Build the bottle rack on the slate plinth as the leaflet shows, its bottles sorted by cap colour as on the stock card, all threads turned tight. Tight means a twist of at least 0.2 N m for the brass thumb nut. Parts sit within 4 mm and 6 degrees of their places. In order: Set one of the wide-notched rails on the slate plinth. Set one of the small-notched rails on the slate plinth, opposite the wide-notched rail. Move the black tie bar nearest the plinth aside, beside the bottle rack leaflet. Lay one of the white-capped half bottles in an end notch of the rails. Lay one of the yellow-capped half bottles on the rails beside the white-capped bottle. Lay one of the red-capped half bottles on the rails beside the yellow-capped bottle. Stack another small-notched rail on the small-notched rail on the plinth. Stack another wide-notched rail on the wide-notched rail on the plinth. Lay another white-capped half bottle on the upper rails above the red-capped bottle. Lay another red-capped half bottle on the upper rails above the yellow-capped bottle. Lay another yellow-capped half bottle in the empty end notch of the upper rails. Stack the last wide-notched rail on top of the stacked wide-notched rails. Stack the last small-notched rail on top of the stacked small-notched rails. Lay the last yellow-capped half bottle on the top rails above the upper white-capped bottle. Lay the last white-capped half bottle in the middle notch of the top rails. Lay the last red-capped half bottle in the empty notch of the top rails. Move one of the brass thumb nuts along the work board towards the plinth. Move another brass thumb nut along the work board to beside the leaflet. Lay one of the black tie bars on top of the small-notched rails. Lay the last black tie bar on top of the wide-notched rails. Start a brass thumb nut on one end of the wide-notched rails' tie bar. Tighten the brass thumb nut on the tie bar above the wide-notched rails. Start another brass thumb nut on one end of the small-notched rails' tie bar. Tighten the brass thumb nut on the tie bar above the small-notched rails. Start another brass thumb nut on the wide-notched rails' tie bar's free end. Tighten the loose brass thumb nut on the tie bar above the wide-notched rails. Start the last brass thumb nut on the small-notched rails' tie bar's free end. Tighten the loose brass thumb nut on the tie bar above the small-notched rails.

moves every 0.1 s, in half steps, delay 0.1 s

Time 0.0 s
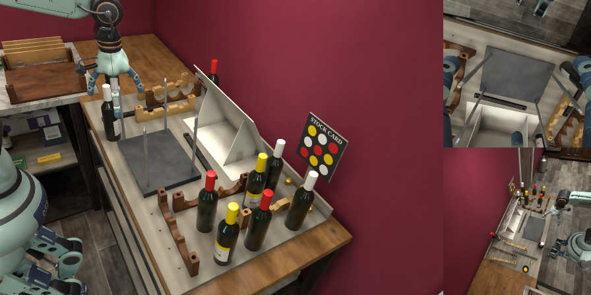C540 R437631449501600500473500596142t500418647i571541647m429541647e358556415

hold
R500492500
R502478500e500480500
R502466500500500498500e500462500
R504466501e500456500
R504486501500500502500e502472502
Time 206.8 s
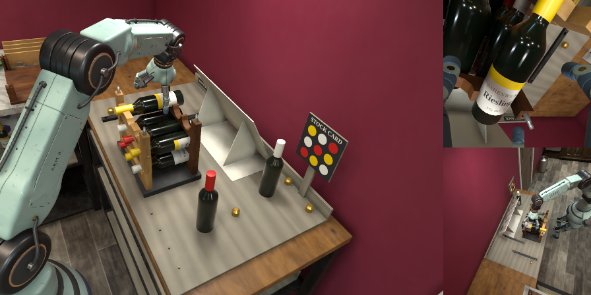C540 R463646488480592535459460582134t500418647i559534646m435539645e443573386

R567512432490532539500t500509500m506495502
R565512435493532541500t500509500
R562514441495534542500t500506500
R559514447497534542500
R561514449499532542500
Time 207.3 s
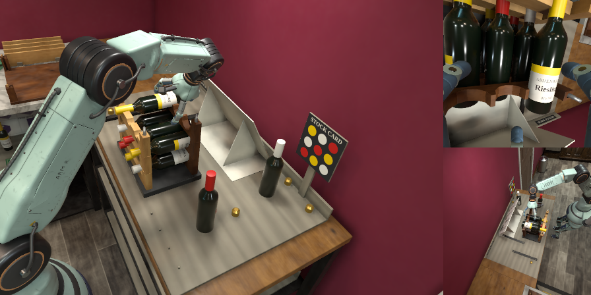C540 R479649470459583538501458591121t500431647i559534646m440534646e455574378

R562516451501532543500
R562520453504534541500
R566520454506534541500
R570524452508534542500
R574530453510534540500
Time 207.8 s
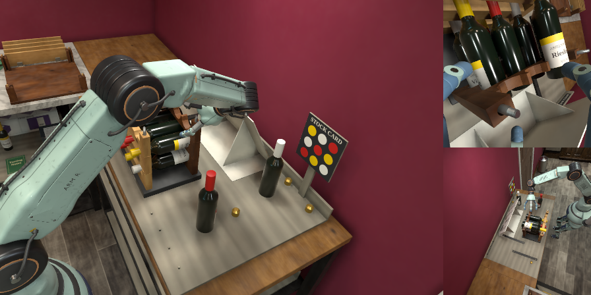C540 R496653458445562556544465583120t500432647i559534646m441534647e470581372

R579536450512534538500
R579542446513534536500
R580548444513534532500
R577550445514532528500
R576554443514530527500
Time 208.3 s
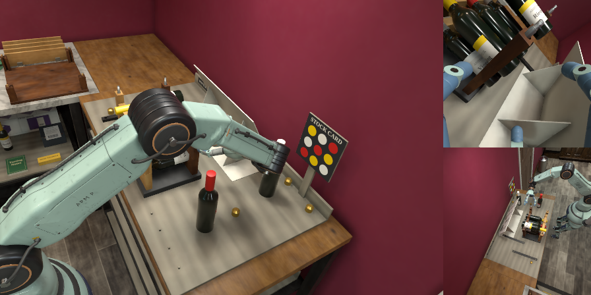C540 R517663444449536578577478560120t500432647i559534646m441534647e485593363

R576554443514530525500
R576554443515532523500
R575554445515532521500
R577556449515534519500
R578556454516534517500
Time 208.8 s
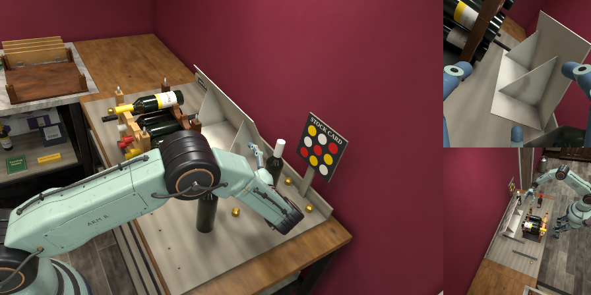C540 R539677430468515594594490533120t500432647i559534646m441534647e498610353

R580552458514534512500
R583552462513534510500
R582552466511534508500
R575548475507530505500
R548530504504520503500
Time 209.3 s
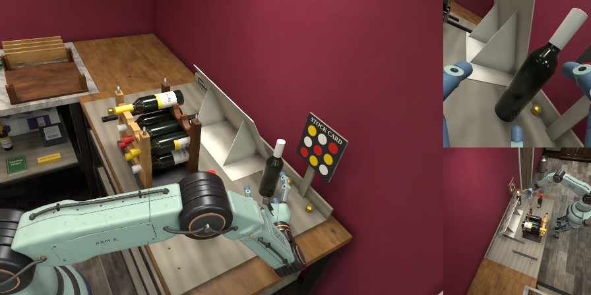C540 R561691420497502600600499503120t500432647i559534646m441534647e504628347

R524512530502510502500
R508502530
hold
hold
hold
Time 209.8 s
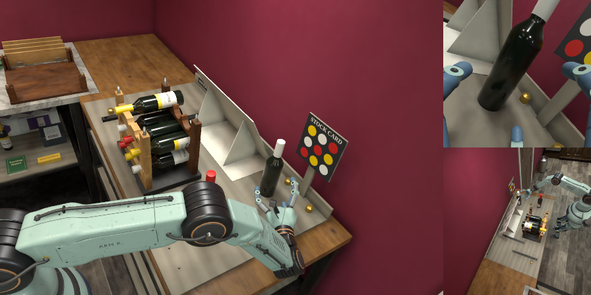C540 R566694423504500600600500496120t500432647i559534646m441534647e504631349

R503498519
R506496537
R507496546
R507498546
R507500544
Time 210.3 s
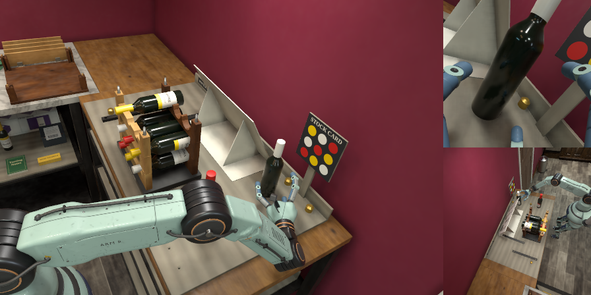C540 R568693431504500600600500496120t500432647i559534646m441534647e503634354

R508498542
R505498533
R504500525
R503500517
R502500510
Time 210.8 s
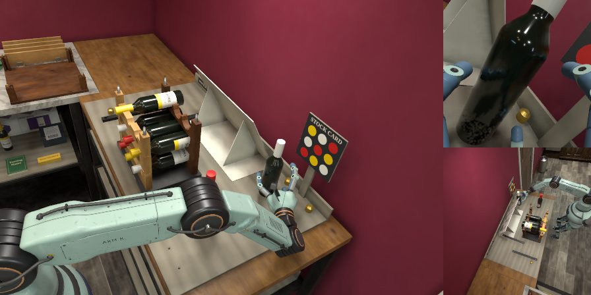C540 R569693440504500600600500496120t500432647i559534646m441534647e502637358

hold
hold
hold
Rt500507500i484491501m517491501
Ri479488502m521488502
Rm518490502
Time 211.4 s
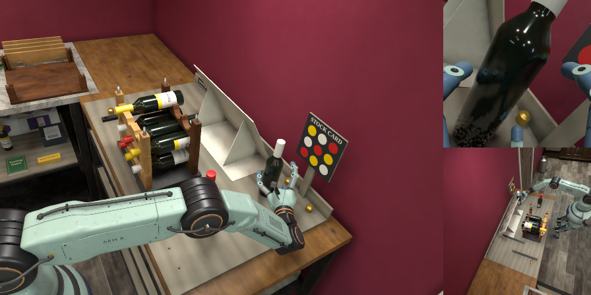C540 R569693441504500600600500496105t500436647i551529647m449529647e502637358

Ri485491501m515491501
Ri486492500m515491500
Rt500501499i486492499m515491499
Ri486492499m515492499
Ri486492498m513492498
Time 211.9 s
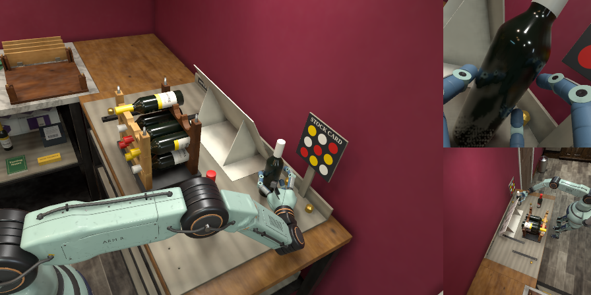C540 R569693441504500600600500496066t500439646i527516648m474515648e502637358

Rt500500501
Rt500497501i493496499m507496498
Rt500495502i492495498m509494497
Rt500495501i492494497m510493496
Rt500510500i495496500m505497500
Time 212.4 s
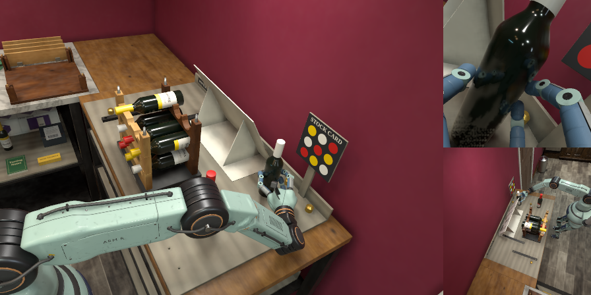C540 R570693441504500600600500496049t500434648i513509647m486508646e502638358

R500500500500500502500t500511499i501500501m503498501
Rt500505499m503498501
Rm505495500
R500498500500500498500i502499499m506494499
Rm506494498
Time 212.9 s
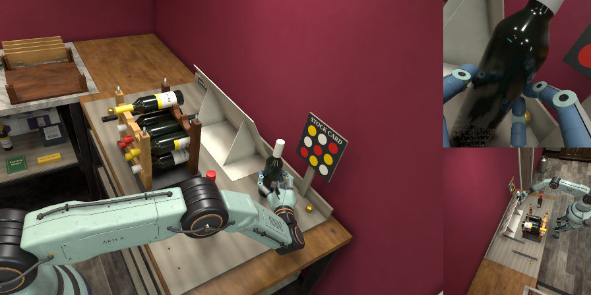C540 R570693441504501600600500496045t500437646i513509647m491508649e502637358

Rt500520500i484489491m517488488
Rt500535496i470481477m529480473
Rt500546491i464477466m535475461
hold
Rt500544491i468478468m533476463
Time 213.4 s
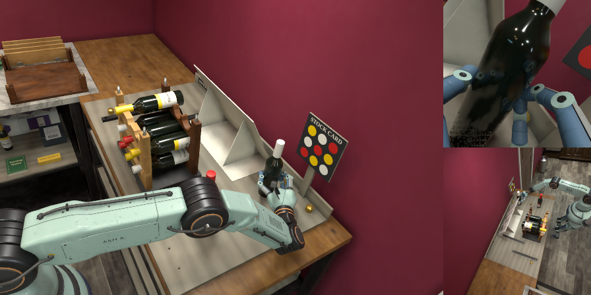C540 R569693441504501600600500496036t500440646i506508644m496507646e502637358

hold
hold
R500476500
R500450500
R497418506499498494500
R490402511498494488500
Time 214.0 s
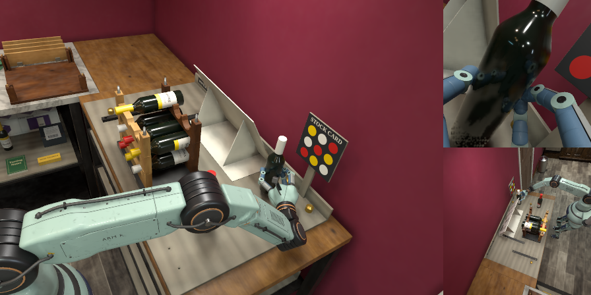C540 R569684441504501600600498496036t500440646i506508644m496508646e501629358

R485392516497490479500
R479392517494490473500
R477392519493488467500
R473392520492486460500
R468394521489486456500
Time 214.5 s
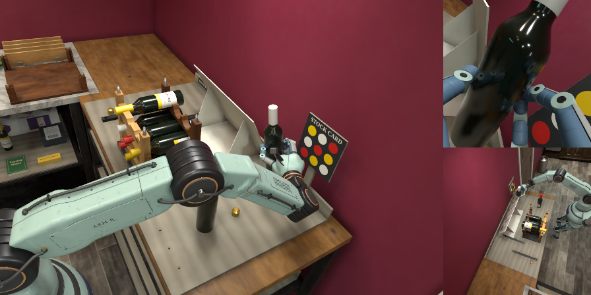C540 R563653447494508599594466509036t500440646i506508644m496508646e495608359

R464396521489486454500
R458402524489484452500
R451408529487482451500
R444420534485480453500
R436432536483480453500
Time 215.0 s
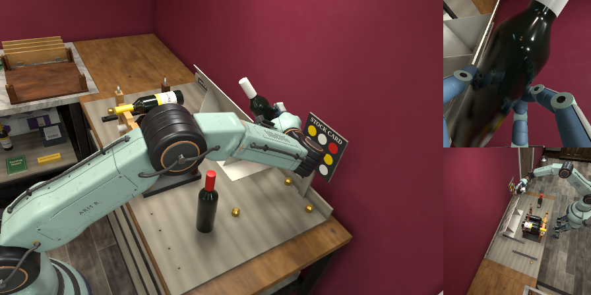C540 R552631454486523596570433526036t500440646i506508644m496507646e484590360

R425448539483478457500
R415458541480474458500
R409472540478472462500
R405484540477472464500
R401498537477474468500
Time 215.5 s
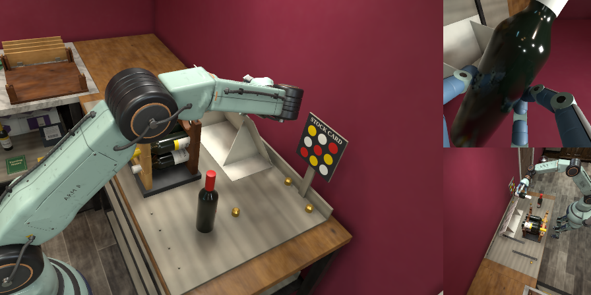C540 R529623464478547585531420552036t500440646i506508644m496507646e470577365

R397506536474474470500
R397512534474472474500
R400516533476472474500
R400520529478474474500
R399524527478474474500
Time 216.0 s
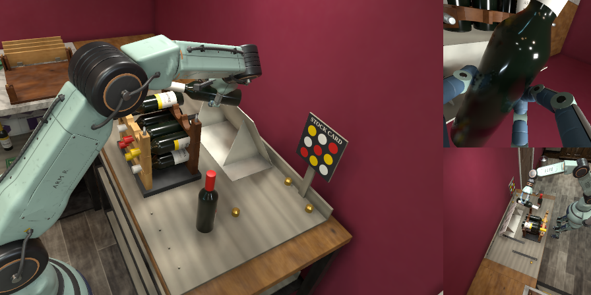C540 R501628473475570567494430571036t500440646i506508644m496507646e456570370

R399528525479474477500
R399532523481472479500
R402534521483472481500
R404536517484474483500
R421544514490478488500
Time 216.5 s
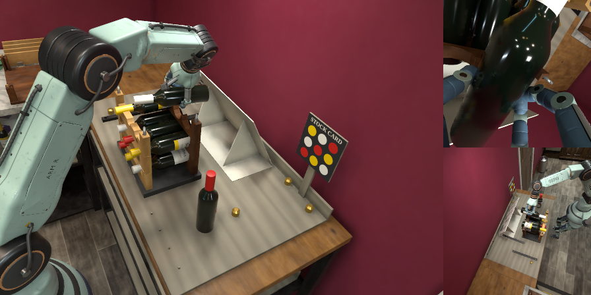C540 R472639479476585547461448576036t500440646i506508644m497507646e445567375

R440552511493484495500
R467552505496492499500
R490546500
R500526498
hold
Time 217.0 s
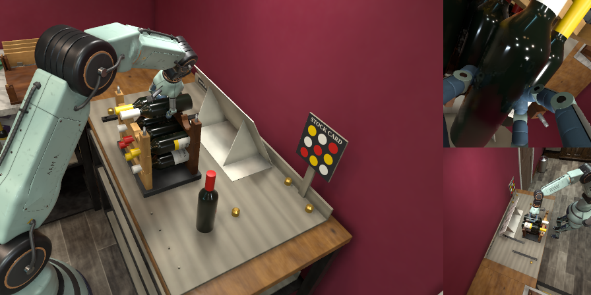C540 R466651480475586544456450574036t500440646i506508644m496507646e444569379

hold
R500494498498500498500
hold
hold
R500504498
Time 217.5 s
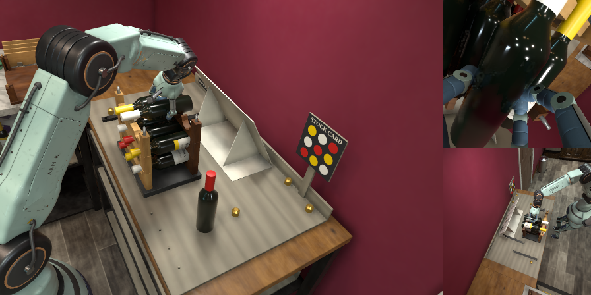C540 R466651480475587543456450575036t500440646i506508644m497507646e444569379

R500510498500500498500
R500514500500502498500
R498512500500502498500
R498512498
R500508498
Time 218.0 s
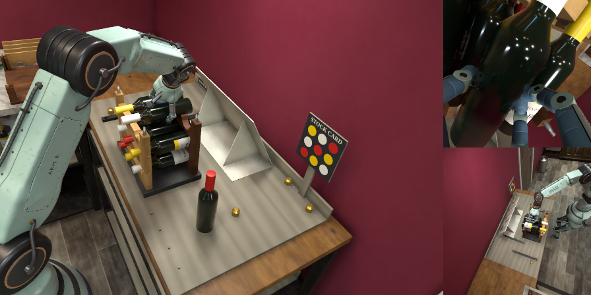C540 R466655481477587544456450575036t500440646i506508644m497507646e444569380

R500506498
R500506498
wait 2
R500504500t500539494i474481476m528480472
R500502498t500521500i501497498m500496496
Rt500499502i538518505m461519504
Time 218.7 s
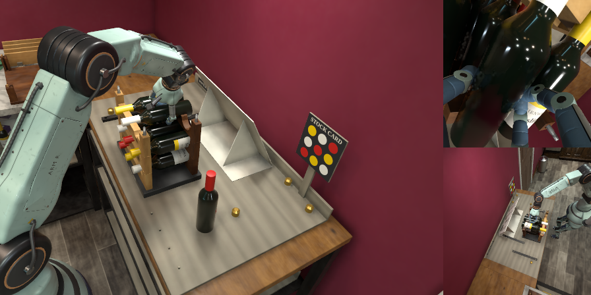C540 R466656480477587544456450575037t500440646i506508644m496508646e444570380

R500498500t500491500i548524503m452524502
R500494500t500489499i553526497m446526497
R500494500t500492499i542524493m455524492
R501486496t500498500i532520491m466519490
R508468485i509506497m495502498
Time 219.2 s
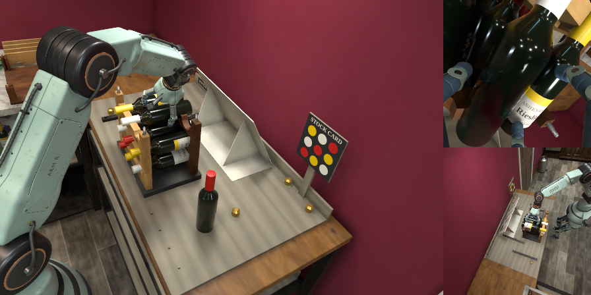C540 R466655479477587544456450575129t500431646i565537645m436537645e444569379

R522452465500502502500t500501500i493497503m508496503
R536448451497506504500i488493505m512494505
R554464438494516511500i490495503
R570486428491524521500
R575496421491530529500
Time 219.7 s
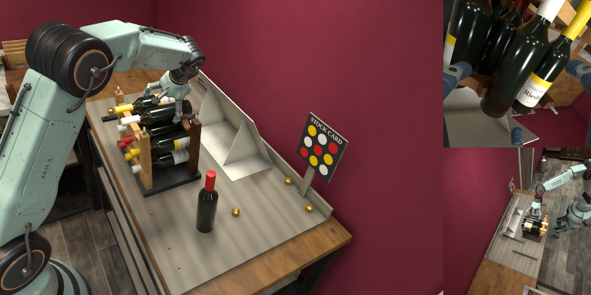C540 R476645467475587544465450579122t500432646i560535646m440535646e446564370

R574498416493532533500
R564500413494532538500
R557504410493530541500
R545508408493528545500
R535510408493524547500
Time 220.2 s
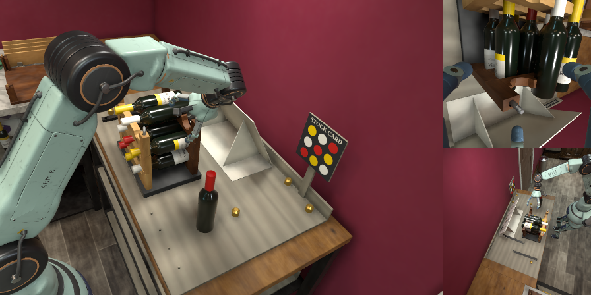C540 R493645444460578548508451587121t500432646i559535646m441534647e456566361

R529516407494522550500
R526520409494520552500
R526526411496520552500
R532532414500520553500
R541542419504518549500
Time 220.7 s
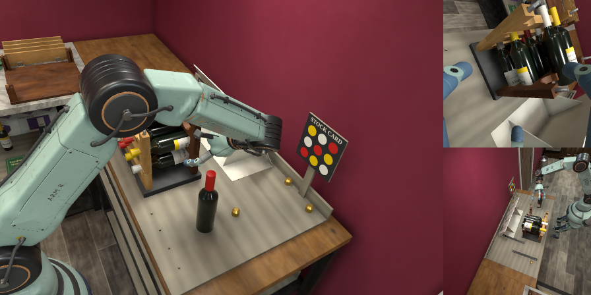C540 R501649419438556555546468583121t500432646i559535646m441534647e471573354

R550552425509518546500
R559566432511520544500
R560574441512520540500
R553580446513518534500
R547586449511514530500
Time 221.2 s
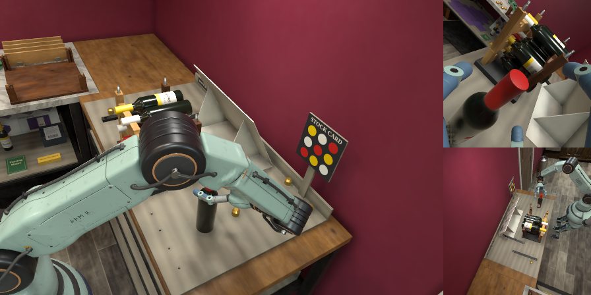C540 R515665401433523570569486571121t500432646i559535646m441534647e493597345

R540590450510512526500
R536592449508512524500
R528592450505510521500
R521586457501508516500
R504554488500504510500
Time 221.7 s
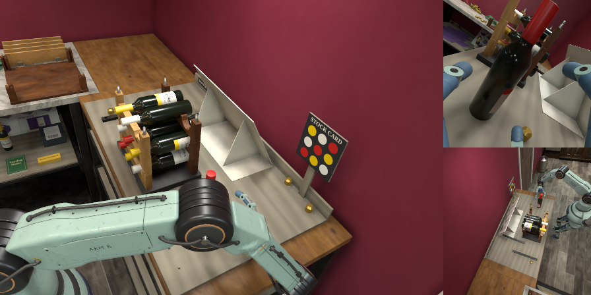C540 R525689388437502578578498563121t500432646i559535646m441534647e505625336

R487522520
R484504522
hold
hold
hold
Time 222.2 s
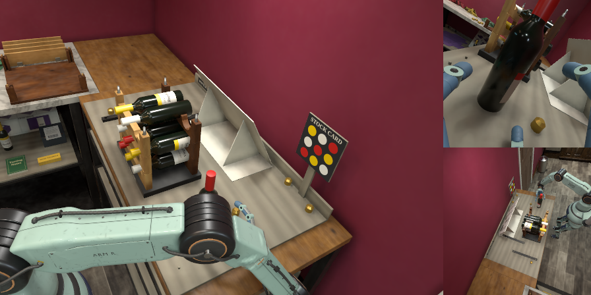C540 R523693389438500579579500562121t500432646i559535646m441534647e505627337

R491498517
R483498532
R478498539
R478498539500502500500
R478498537
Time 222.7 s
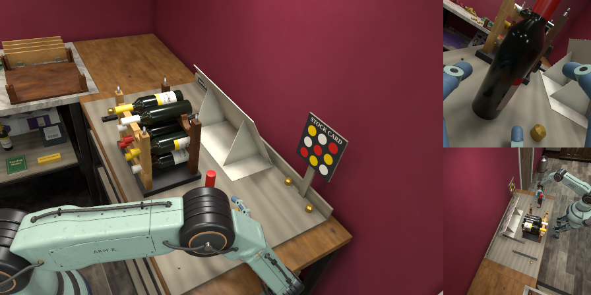C540 R519693396438500579579500562121t500432646i559535646m441534647e504624342

R480498535
R483500530
R486500522
R492500515
R494500509
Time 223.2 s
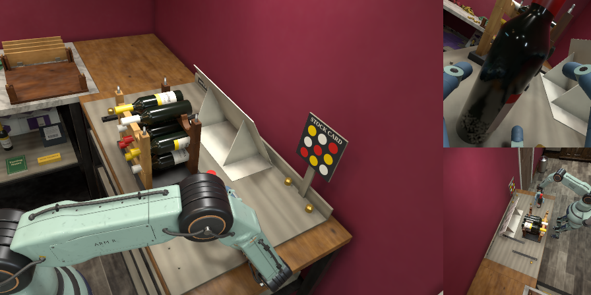C540 R515693404439501579579500561121t500432646i559535646m441534647e503621347

hold
hold
hold
Rt500506500i483489501m516491501
Ri479488501m521488501
Rt500505500i483490502m519489501
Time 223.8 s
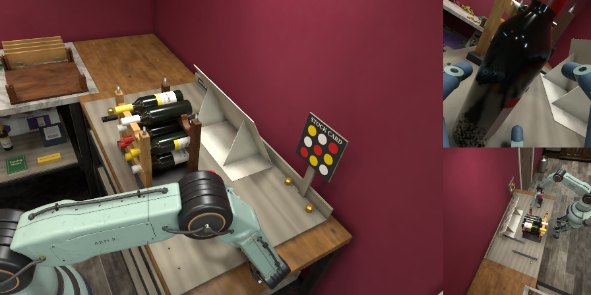C540 R514693404439501579579500561105t500435646i550529647m449530648e503621347

Ri487492502m515491501
Ri487492501m514492500
Ri486492500m514492500
Ri486492499m514492499
Ri486492498m514492498
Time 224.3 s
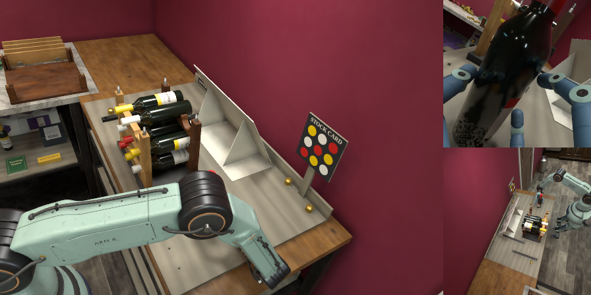C540 R514693404439500579579500561067t500438646i528516649m473516648e503621347

Ri489494498
hold
Ri495497499m505496499
Rt500500501i494495499m506495499
Rt500505500i500499499m505496499
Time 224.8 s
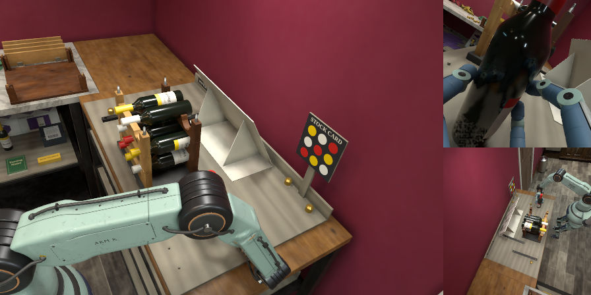C540 R514693405439501579579500561050t500438646i516510647m485510647e503621347

R500498500500500502500m505496499
Rm505496499
Ri501499500m506495499
R500500500500500498500m506495499
Rm507494498
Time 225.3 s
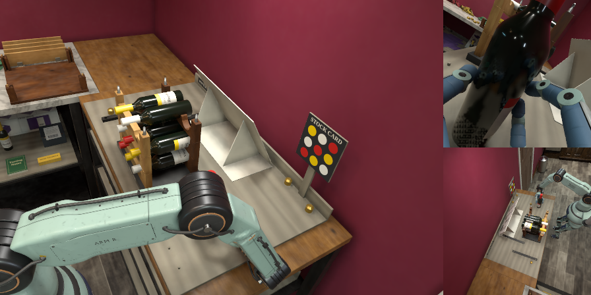C540 R514693405439500579579500561048t500438646i516510646m488509648e503621347

Rm507493498
Rt500512500i492495496m511491493
Rt500527498i477486485m525483480
Rt500541493i467480472m536476464
Rt500544491i470479472m533475464
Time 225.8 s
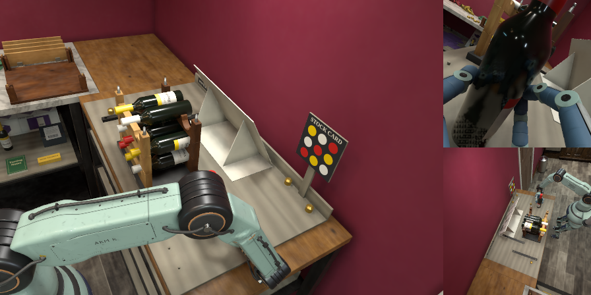C540 R514693405439501579579500561037t500441646i508509643m497508645e503621347

Ri473479475m530475467
hold
R500494500i474479475
R498474500
R498450502
R494428513501494494500i475479476m529474467
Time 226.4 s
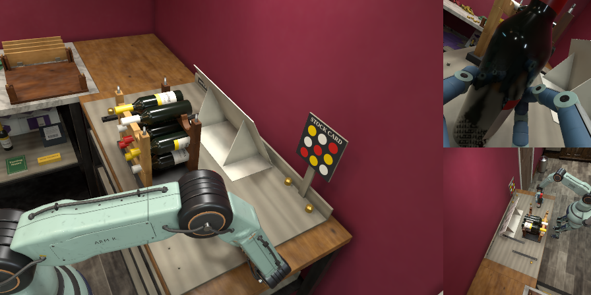C540 R514690405439501579579500561037t500441646i507508642m497508645e502617347

R485410528500490486500
R479404543500486476500
R472406552499482465500
R469410558501480458500
R469412558501480454500i476478476m529473467
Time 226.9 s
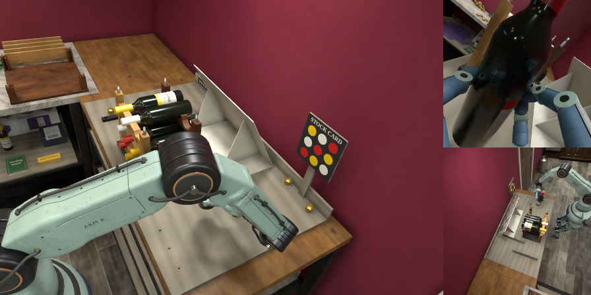C540 R509667415432515572569483570037t500441646i507508642m497508645e490594354

R469414556502480452500
R469418554502480450500i476478477m528473468
R470424550502482450500
R472426550502482450500
R472428550502482450500
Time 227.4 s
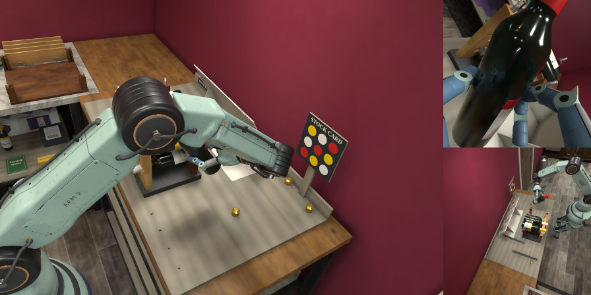C540 R501646429435546560540454579036t500441646i507508643m497508645e471575359

R472430552504482450500
R469434554506484450500
R469438556506484450500t500543491i477478478m527473469
R464444559506482450500
R458452564506480450500
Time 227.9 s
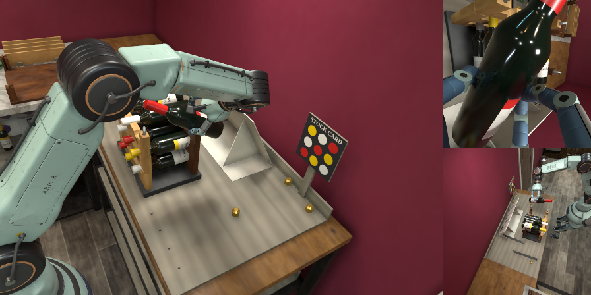C540 R493630444454571553500440580036t500440646i507508643m497508645e453563360

R450474571505478454500
R442496576503478456500
R441532566497478465500t500543491i478478478m526473470
R446562548494482477500
R461584526492488489500
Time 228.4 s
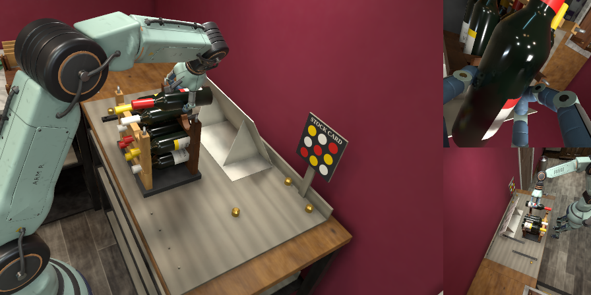C540 R479631462473584547461446574036t500440646i508507643m497507645e444561366

R476586508493494495500
R490574498i478478479m525473471
R498554498498500500500
R501528496
R500506498
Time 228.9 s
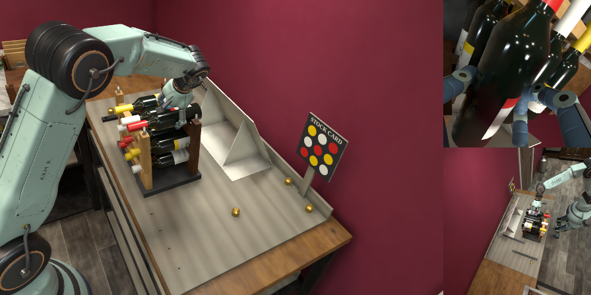C540 R475651465475587543456450575036t500440646i508507643m497507645e445564370

Rm524473472
hold
hold
Ri479478480
R500500498
R502506500498502498500t500543491m523472473
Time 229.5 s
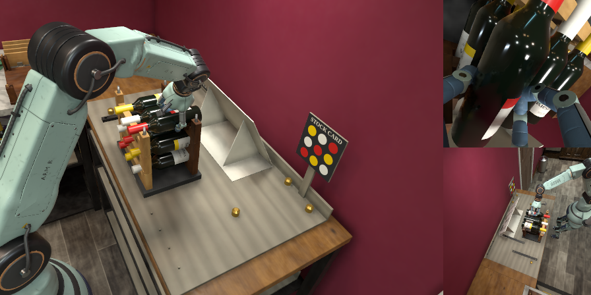C540 R475651465475587543456450575036t500440646i508507643m497507645e445564371

R502512502
R500512502500502498500
R500512500
R500508498i480479481
R500508498
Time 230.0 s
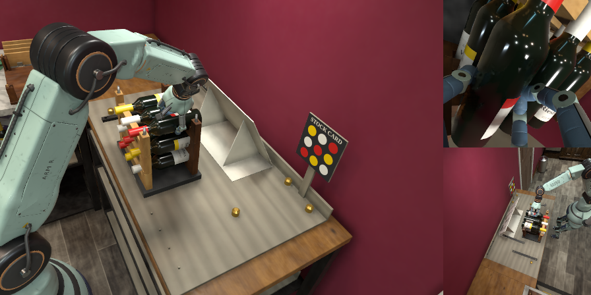C540 R475655466476587544457450575036t500439645i508506643m497506645e446565372

R500506498
R500504498
R500504498498500500500i481478481m522472473
hold
hold
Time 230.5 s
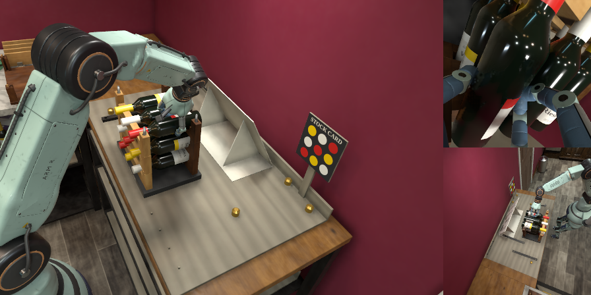C540 R475656466477587543457451575036t500439645i508507643m497506645e446565372

R500504498500500500500t500533496i483486487m520479480
Rt500511500i495494496m507492495
R503502496t500499500i501500500m499500500
R503500496t500497500i503501500m497501500
R503498496t500495500i504501500m496501500
R503496494t500486500i529514502m472512500
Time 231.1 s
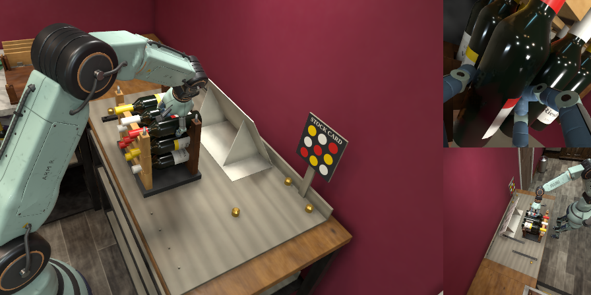C540 R475656465477587544457451575044t500436645i510510644m494510646e446565372

R504488490t500480500i553526499m450523498
R506478489t500487501i548524499m446525496
R508466485i523512499m470514498
R511458480t500502501i504502501m491504500
R512456478t500506500i497499501
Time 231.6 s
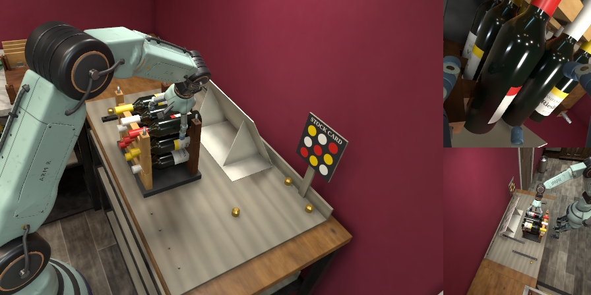C540 R478648461477587544457451576127t500419647i558533646m442533646e445563368

R511460480t500509500
R506478489t500510500
R500492498t500510500
Rt500507500
hold
